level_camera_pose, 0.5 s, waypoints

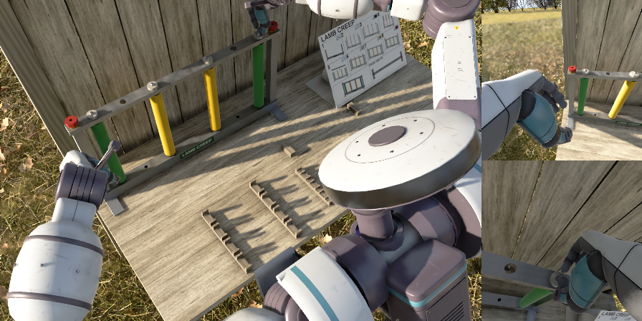R 29 924 1238, 0 100 0, -34 0 94, 1, tips 24 43 133, 27 74 135, 9 54 93. L -369 892 642, 23 88 41, 86 0 -50, 42, tips 21 -27 153, 34 -89 155, 9 -89 154. Base. Camera 1326, -3 80 60, 100 4 0
R507731559500600500466500594001t500500500i500500500m500500500 L408723410523588541586500450042t500500500i500500500m500500500 B500500500

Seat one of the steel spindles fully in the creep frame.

R507732559500600500466500594001 Lt500501500i500499500
